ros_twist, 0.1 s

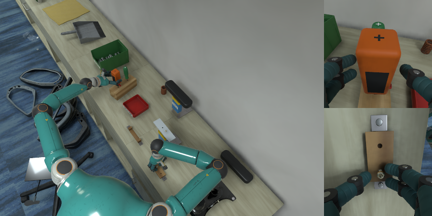R 387 -77 34, -1 0 -100, -87 49 1, 19, tips 0 -18 146, 12 18 147, -12 18 147. L 766 398 175, 85 -26 -46, -30 -95 -1, 62, tips 0 40 145, 12 -39 147, -12 -39 146. Base. Camera -114 -312 1355, 54 23 -81, 41 -91 1

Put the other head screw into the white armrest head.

right_twist: {linear: {x: 0.000, y: 0.000, z: 0.000}, angular: {x: 0.00, y: 0.00, z: 0.00}}
right_gripper: {position: 0.019}
right_thumb: {thumb_x: 0.000, thumb_y: 0.000, thumb_z: 0.000}
right_index: {index_x: 0.000, index_y: 0.000, index_z: 0.000}
right_middle: {middle_x: 0.000, middle_y: 0.000, middle_z: 0.000}
left_twist: {linear: {x: 0.004, y: 0.001, z: -0.009}, angular: {x: 0.00, y: 0.00, z: 0.00}}
left_gripper: {position: 0.062}
left_thumb: {thumb_x: 0.000, thumb_y: 0.000, thumb_z: 0.000}
left_index: {index_x: 0.000, index_y: 0.000, index_z: 0.000}
left_middle: {middle_x: 0.000, middle_y: 0.000, middle_z: 0.000}
cmd_vel: {linear: {x: 0.000, y: 0.000}, angular: {z: 0.00}}
